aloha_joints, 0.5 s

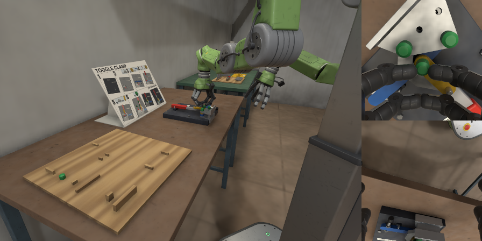R joints -5 -49 65 93 156 122 -8, 370 -98 111, 15 31 -94, -91 42 0, 126, tips 18 -74 147, 18 74 147, -18 74 147, -18 -74 147. L joints -11 -11 74 31 38 -115 -44, 513 114 67, 0 0 -100, 5 100 0, 10, tips 19 13 130, 18 -13 131, -18 -6 131, -18 5 131. Torso joints 796. Base. Camera -330 617 391, 84 -38 -39, -40 -91 1
[-0.190, -0.199, 1.298, 0.541, 0.663, -2.004, -0.763, 0.08, 0.019, 0.013, 0.130, 0.018, -0.013, 0.131, -0.018, -0.006, 0.131, -0.018, 0.005, 0.131, -0.085, -0.862, 1.140, 1.628, 2.718, 2.123, -0.140, 1.00, 0.018, -0.074, 0.147, 0.018, 0.074, 0.147, -0.018, 0.074, 0.147, -0.018, -0.074, 0.147, 0.796, 0.000, 0.000, 0.000]

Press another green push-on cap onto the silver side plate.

[-0.192, -0.193, 1.280, 0.539, 0.653, -1.987, -0.769, 0.00, 0.019, 0.004, 0.126, 0.018, 0.001, 0.124, -0.018, 0.007, 0.123, -0.018, -0.007, 0.123, -0.085, -0.859, 1.142, 1.624, 2.716, 2.126, -0.142, 1.00, 0.018, -0.074, 0.147, 0.018, 0.074, 0.147, -0.018, 0.074, 0.147, -0.018, -0.074, 0.147, 0.796, 0.000, 0.000, 0.000]
